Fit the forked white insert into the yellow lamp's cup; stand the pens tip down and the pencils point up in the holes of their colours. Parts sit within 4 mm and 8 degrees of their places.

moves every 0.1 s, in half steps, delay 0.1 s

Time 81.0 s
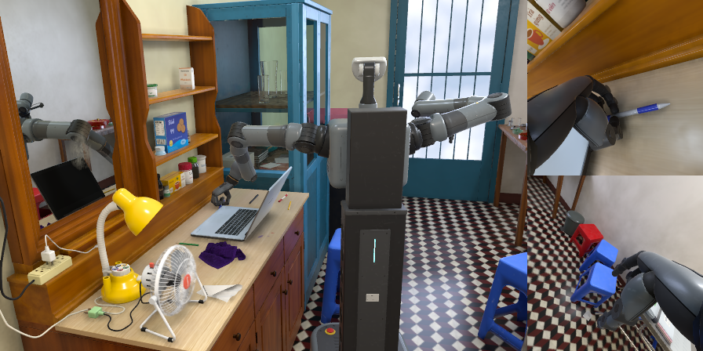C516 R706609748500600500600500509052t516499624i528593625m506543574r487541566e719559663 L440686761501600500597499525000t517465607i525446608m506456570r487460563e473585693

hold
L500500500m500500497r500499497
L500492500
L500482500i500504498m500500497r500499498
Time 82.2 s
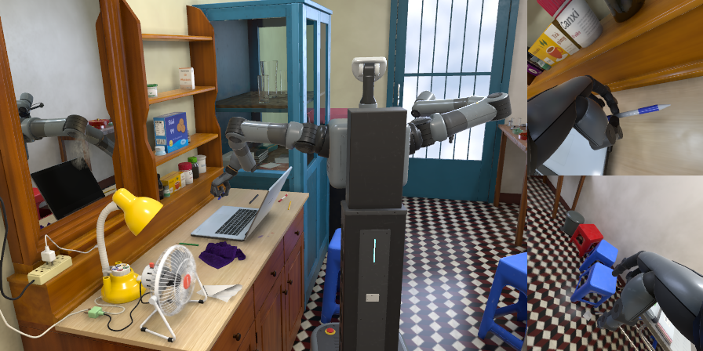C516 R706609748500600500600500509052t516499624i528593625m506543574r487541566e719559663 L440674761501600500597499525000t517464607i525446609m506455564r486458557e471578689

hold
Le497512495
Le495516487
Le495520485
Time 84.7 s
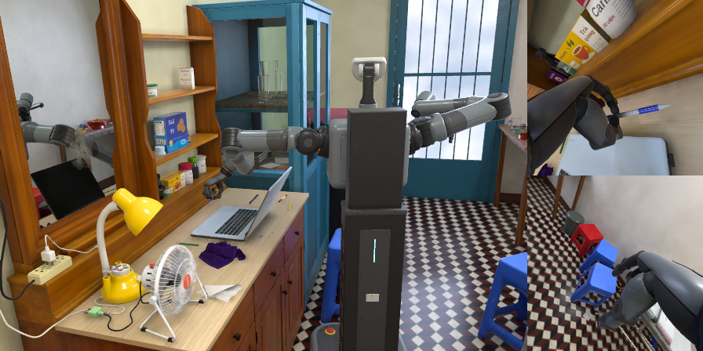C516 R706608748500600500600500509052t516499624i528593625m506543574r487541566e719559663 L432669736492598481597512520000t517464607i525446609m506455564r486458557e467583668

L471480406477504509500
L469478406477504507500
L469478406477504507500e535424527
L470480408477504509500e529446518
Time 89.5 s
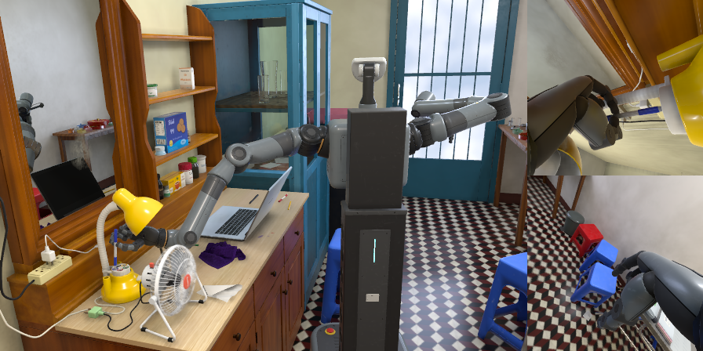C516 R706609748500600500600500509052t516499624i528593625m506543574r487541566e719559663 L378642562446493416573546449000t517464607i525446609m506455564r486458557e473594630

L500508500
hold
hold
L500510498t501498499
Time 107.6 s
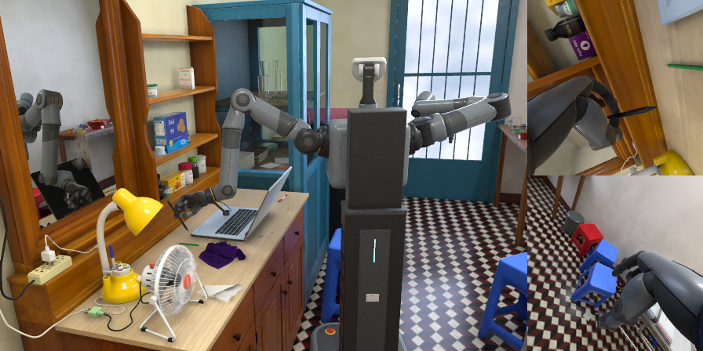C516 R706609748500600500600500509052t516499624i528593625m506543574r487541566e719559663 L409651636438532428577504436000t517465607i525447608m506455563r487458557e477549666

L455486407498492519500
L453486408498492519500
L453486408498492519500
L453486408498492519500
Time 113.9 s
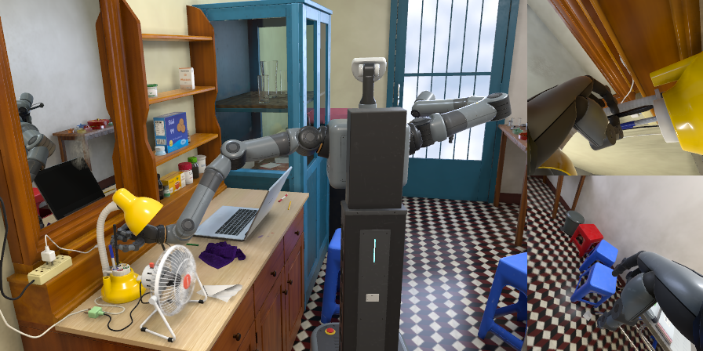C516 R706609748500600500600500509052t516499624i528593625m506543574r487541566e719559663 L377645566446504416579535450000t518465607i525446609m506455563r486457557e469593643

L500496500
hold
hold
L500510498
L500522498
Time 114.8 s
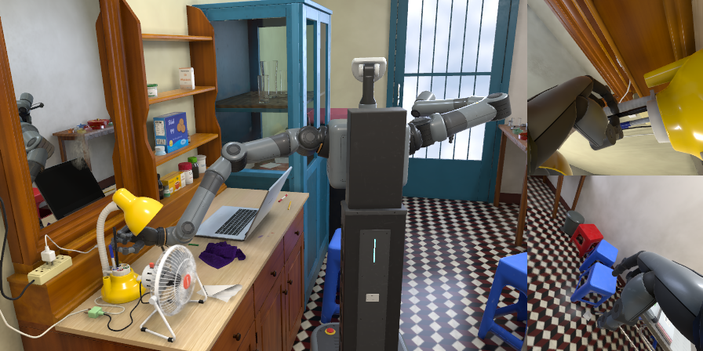C516 R706608748500600500600500509052t516499624i528593625m506543574r487541566e719559663 L376649566446504416579535450000t518465607i525446609m506455563r486457557e470596641

hold
hold
L500512500
L500524500t501497499i500503498m500500501
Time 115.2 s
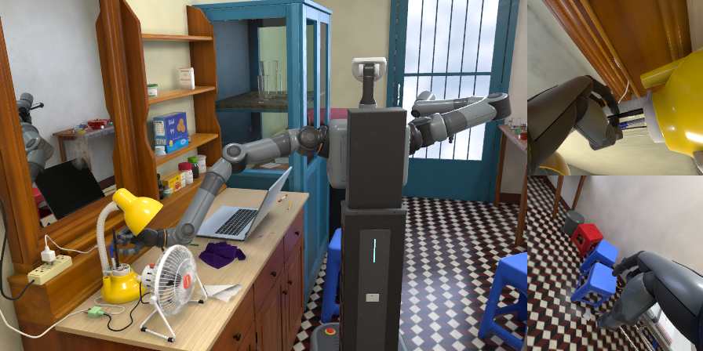C516 R706609748500600500600500509052t516499624i528593625m506543574r487541566e719559663 L376649566446504416579535450000t517465607i525447609m506455563r486457557e470596641

L500530500t501498499m500501502r500501501
L500526500i500502498m500501503r500501502
L500516500i500502499m500501503r500501503
Lt501498499m500500503r500501503
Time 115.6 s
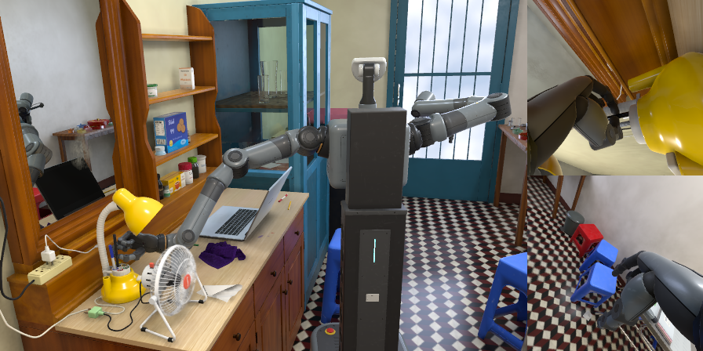C516 R706609748500600500600500509052t516499624i528593625m506543574r487541566e719559663 L376655565446504416579535451000t517465607i525446609m506456565r487458558e471601639

Lm500500503
Lr500501502
Lt500499499i500501499r500500501
Lt500499500m500500499r500499500
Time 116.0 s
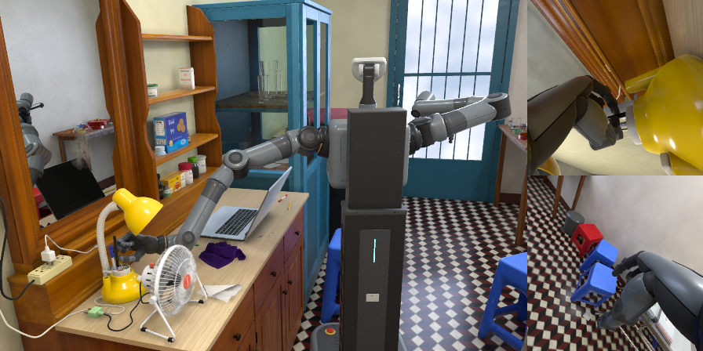C516 R706609748500600500600500509052t516499624i528593625m506543574r487541566e719559663 L376655566446504416579535450000t518465607i525446609m506456569r487459561e472602639

Lt500501500i500499500r500500499
Li500498500r500500499
Lt500502500i500498500
Lt500503500i500497500
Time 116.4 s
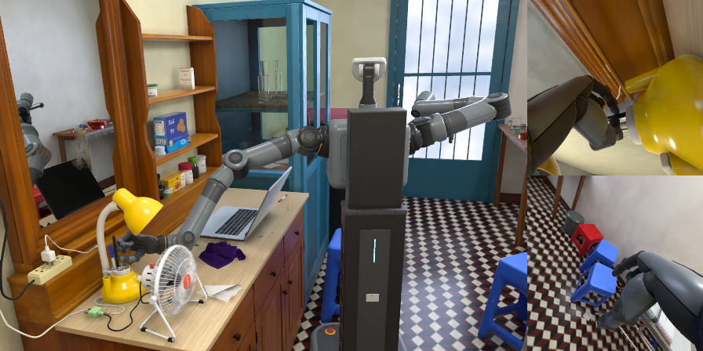C516 R706609748500600500600500509052t516499624i528593625m506543574r487541566e719559663 L376655566446504416579535450000t517466607i525445609m506456568r487459560e471602639

Lt500505500i501493500m500500503r500501503
Lt500502500m500500505r500501505
Lt500501500m500500505r500501505
Lm500500504
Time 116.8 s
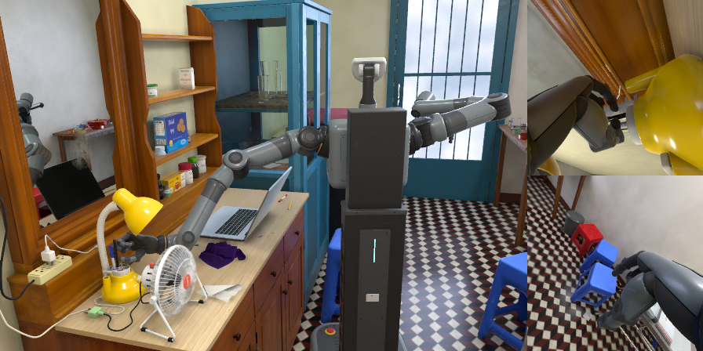C516 R706609748500600500600500509052t516499624i528593625m506543574r487541566e719559663 L376655566446504416579535450006t517470607i525439609m506456570r487460563e471602639

Lr500500502
hold
Lm500500501
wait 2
L512498520t500502500i500498500e489488525
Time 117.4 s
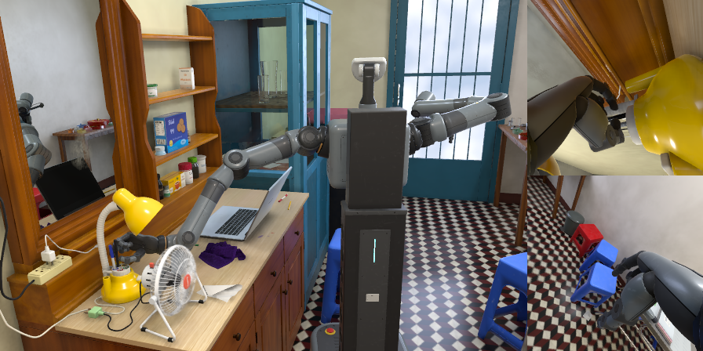C516 R706609748500600500600500509052t516499624i528593625m506543574r487541566e719559663 L376655566446504416579535450006t517470607i525438609m506456575r487460567e471602639

L527494539502500500500
L535484558511500494500
L540478573519502486500
L540482590515502486500
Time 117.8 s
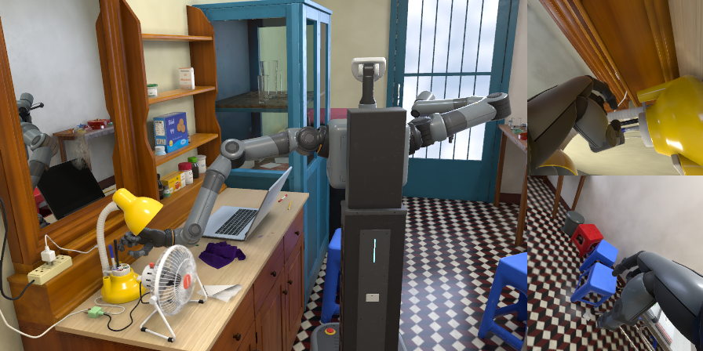C516 R706608748500600500600500509052t516499624i528593625m506543574r487541566e719559663 L382653575446510417580535452009t517471607i526436609m506456575r487460567e468593647

L534492599507502492500
L528500602501504494500
L526500603499506494500
L527498605499506496500
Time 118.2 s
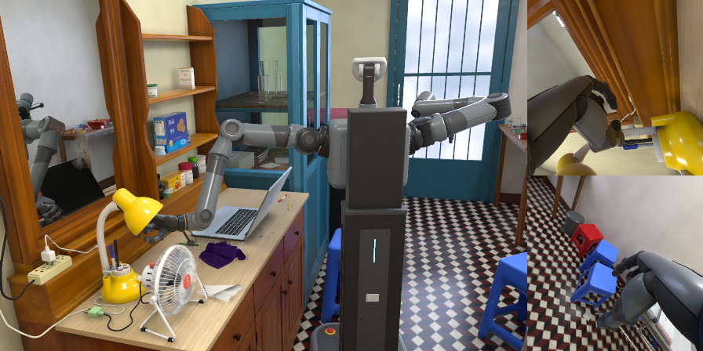C516 R706609748500600500600500509052t516499624i528593625m506543574r487541566e719559663 L390652597444518419581532451009t517471607i526436609m506456575r487460567e467576657

L527498605497504497500
L527498605497504497500
L527498605497506497500
L526498603497506497500
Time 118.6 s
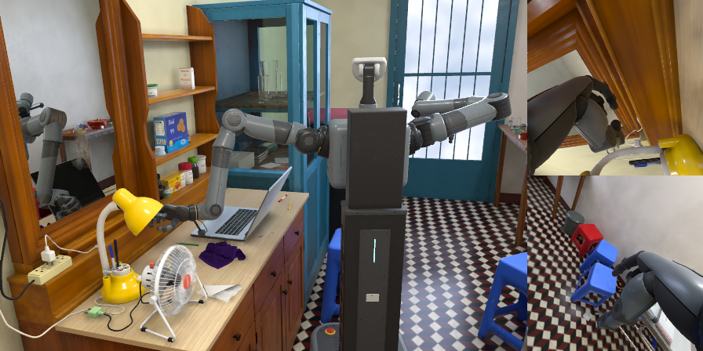C516 R706609748500600500600500509052t516499624i528593625m506543574r487541566e719559663 L396651622441518421580529447009t517471607i526436609m506456575r487460567e470564663

L526498603497506497500
L526498603499504496500
L526498603499504496500
L526498601497506497500
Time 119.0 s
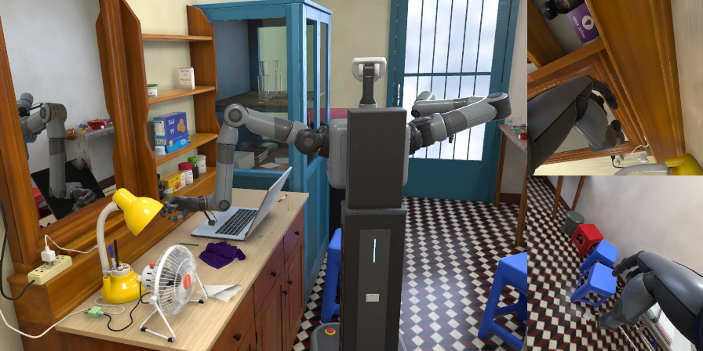C516 R706609748500600500600500509052t516499624i528593625m506543574r487541566e719559663 L401651642440519423579526445009t517471607i526436609m506456575r487460567e471560664

L528500600497506497500
L530500600495508495500
L532502601492512490500
L538506598486520483500
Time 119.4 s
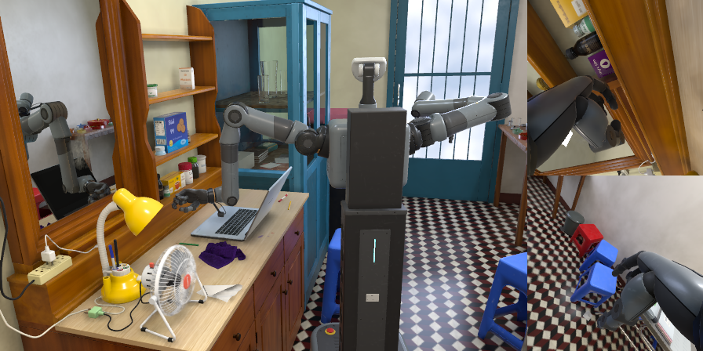C516 R706609748500600500600500509052t516499624i528593625m506543574r487541566e719559663 L408651665436519425577521440009t517471607i526436609m506456575r487460567e472559665

L543508593479530478500
L548512590476534475500
L550514589473536471500
L550514589473538469500
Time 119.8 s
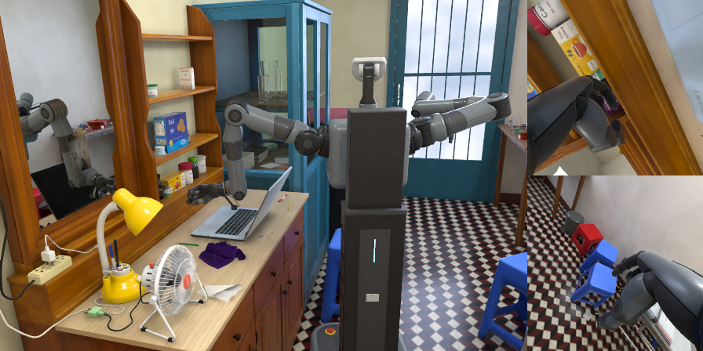C516 R706609748500600500600500509052t516499624i528593625m506543574r487541566e719559663 L417653686424520438563497423009t517471607i526436609m506456575r487460567e473557666

L550514589473538469500
L550514589473538469500e505488495
L548512590473538469500
L548512590473538469500
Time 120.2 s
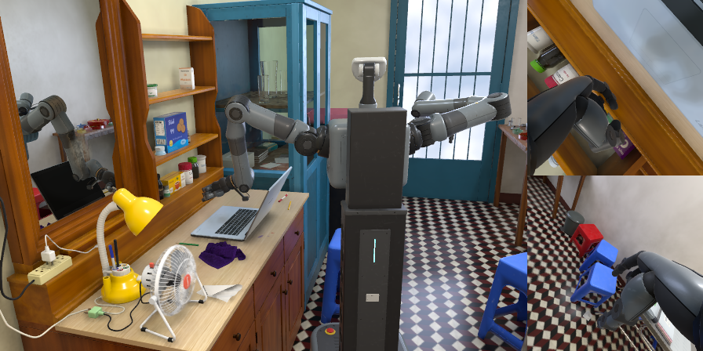C516 R706609748500600500600500509052t516499624i528593625m506543574r487541566e719559663 L428656707414527456535468412009t517471607i526436609m506456575r487460567e474554666

L548512590471538469500
L548512590471536469500
L549510592473536469500
L547510592473538469500
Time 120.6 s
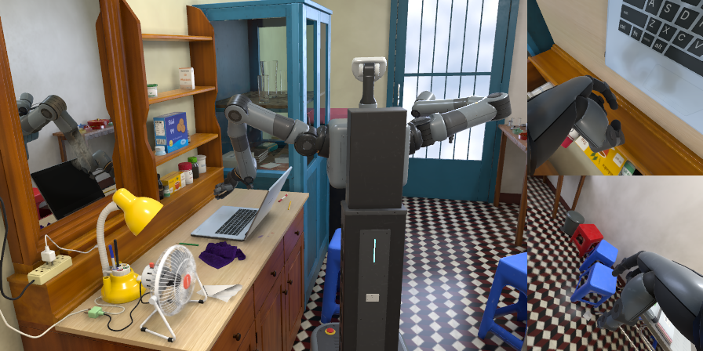C516 R706609748500600500600500509052t516499624i528593625m506543574r487541566e719559663 L439660727412539473501444417009t517471607i526436609m506456575r487460567e474554666

L546510590473538469500
L546510590473538469500
L548510588475538469500
L560508577477538468500
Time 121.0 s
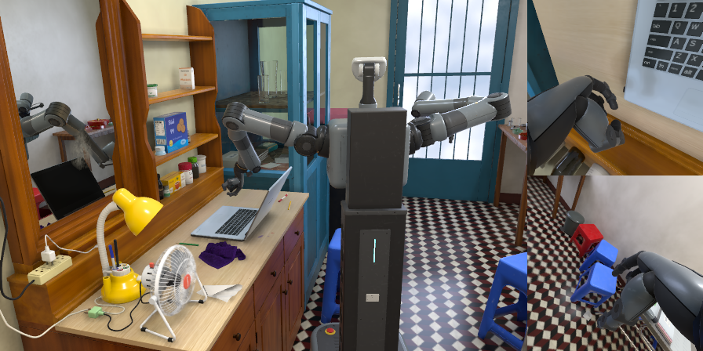C516 R706609748500600500600500509052t516499624i528593625m506543574r487541566e719559663 L449662748418555487465432435009t517471607i526436609m506456575r487460567e471562670

L571504562481536469500
L582500548487532468500
L592498537491530467500
L595498533493530467500
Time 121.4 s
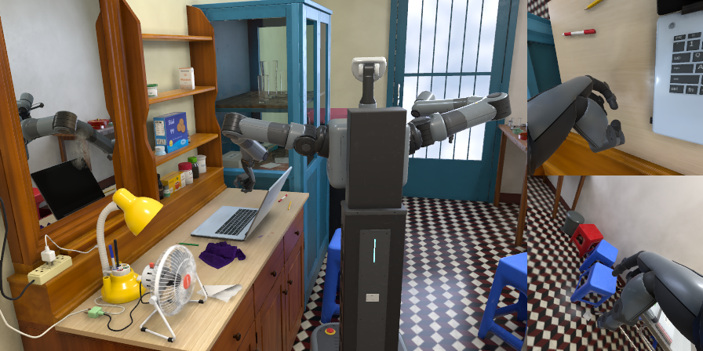C516 R706609748500600500600500509052t516499624i528593625m506543574r487541566e719559663 L466664761432573499434438457009t517471607i526436609m506456575r487460567e469572675

L595500533493530467500
L595500533493530467500
L595500535492530465500
L594500535492530465500
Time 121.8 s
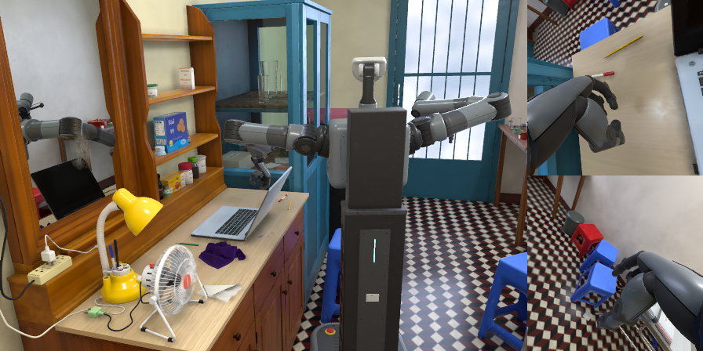C516 R706609748500600500600500509052t516499624i528593625m506543574r487541566e719559663 L488664769453588508413456478009t517471607i526436609m506456575r487460567e469578681

L592500537492528465500
L588504546490524465500e524554562
L578508549489520468500
L548506533491512479500
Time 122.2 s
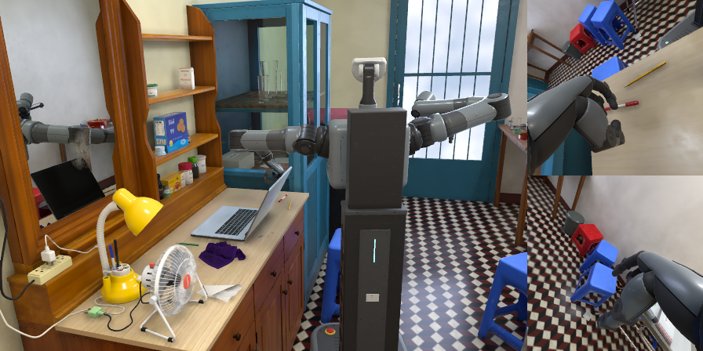C516 R706609748500600500600500509052t516499624i528593625m506543574r487541566e719560663 L511665779483598508402483501009t517471607i526436609m506456575r487460567e475593696

L517502511
hold
hold
hold
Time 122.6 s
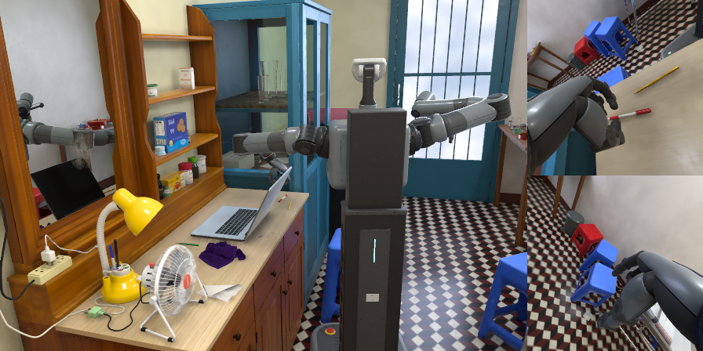C516 R706608748500600500600500509052t516499624i528593625m506543574r487541566e719560663 L513666781486599506401486503009t517471607i526436609m506456575r487460567e476595699

hold
L500502500
L498502500
hold
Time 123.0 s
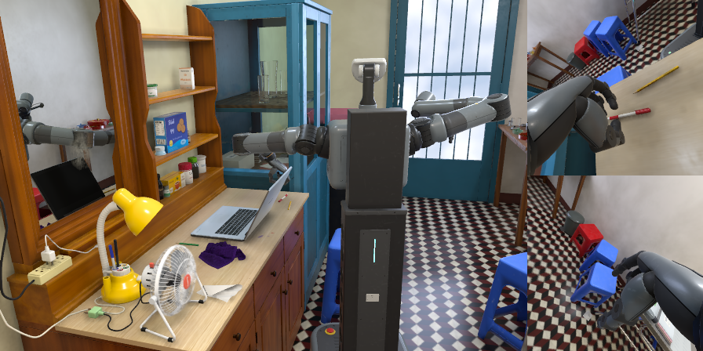C516 R706609748500600500600500509052t516499624i528593625m506543574r487541566e719560663 L513666781486599506401486503009t517471607i526436609m506456575r487460567e476595699

hold
hold
L533506530493506485500
L560512552486512472500
L548510541489510480500
